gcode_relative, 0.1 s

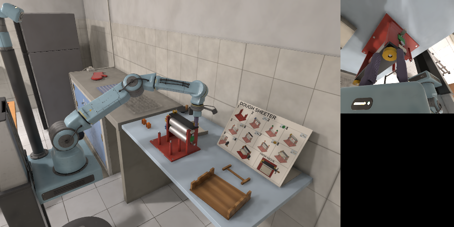R 677 -237 191, 0 -1 -100, -58 -81 1, 35. Base. Camera -29 -1004 752, 51 74 -44, 82 -57 1

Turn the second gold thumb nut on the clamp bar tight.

G91 G1 X2.1 Y-1.1 Z0.0 A0.2 B0.1 C10.2 S41.7
